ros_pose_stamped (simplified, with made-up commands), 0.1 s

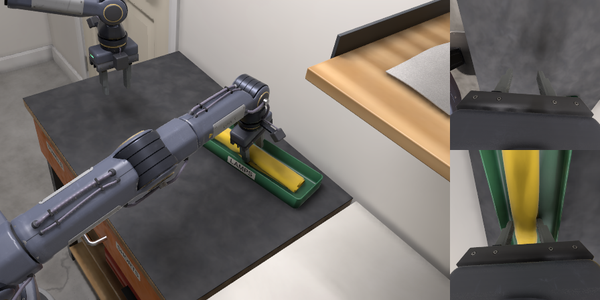R 753 -153 32, 27 4 -96, -95 -15 -27, 47. L 546 167 122, 0 0 -100, 100 -5 0, 50. Camera 76 -701 832, 53 50 -68, 75 -65 10
right_pose: {position: {x: 0.7535, y: -0.1526, z: 0.0322}, orientation: {x: -0.753, y: 0.643, z: -0.091, w: 0.104}}
right_gripper: {position: 0.0471}
left_pose: {position: {x: 0.5463, y: 0.1674, z: 0.1221}, orientation: {x: -0.726, y: -0.688, z: 0.001, w: 0.002}}
left_gripper: {position: 0.0502}

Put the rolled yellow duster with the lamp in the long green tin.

right_pose: {position: {x: 0.7412, y: -0.1557, z: 0.0674}, orientation: {x: -0.753, y: 0.643, z: -0.091, w: 0.105}}
left_pose: {position: {x: 0.5461, y: 0.1673, z: 0.1223}, orientation: {x: -0.726, y: -0.688, z: 0.000, w: 0.001}}
